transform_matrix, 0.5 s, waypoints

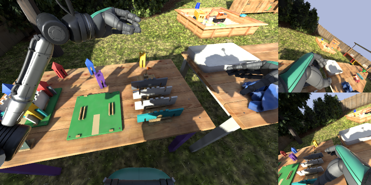R 416 -337 300, 14 81 -57, 98 -18 -1, 96, tips 15 -12 123, 21 106 124, 4 106 125, -13 107 122, -28 104 102. L 528 8 429, 5 -96 -26, -100 -4 -7, 45, tips 15 -17 124, 21 -76 126, 4 -76 125, -12 -76 122, -28 -80 109. Base. Head 0 41. Camera 147 0 550, 64 0 -77, 0 -100 0
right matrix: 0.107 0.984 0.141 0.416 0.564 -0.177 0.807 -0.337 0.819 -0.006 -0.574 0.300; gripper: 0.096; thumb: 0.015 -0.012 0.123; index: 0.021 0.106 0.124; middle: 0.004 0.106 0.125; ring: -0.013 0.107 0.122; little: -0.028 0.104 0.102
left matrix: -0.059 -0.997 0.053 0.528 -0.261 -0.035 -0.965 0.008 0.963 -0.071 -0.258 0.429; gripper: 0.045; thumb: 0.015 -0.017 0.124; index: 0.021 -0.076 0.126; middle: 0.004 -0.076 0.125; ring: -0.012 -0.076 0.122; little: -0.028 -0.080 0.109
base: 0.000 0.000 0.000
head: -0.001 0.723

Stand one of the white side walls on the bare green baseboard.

right matrix: 0.107 0.984 0.141 0.416 0.564 -0.177 0.807 -0.337 0.819 -0.007 -0.574 0.300
left matrix: -0.063 -0.995 0.070 0.556 -0.500 -0.029 -0.866 -0.050 0.864 -0.090 -0.496 0.330; gripper: 0.028; thumb: 0.015 -0.025 0.124; index: 0.021 -0.067 0.126; middle: 0.004 -0.069 0.125; ring: -0.012 -0.068 0.122; little: -0.027 -0.071 0.110
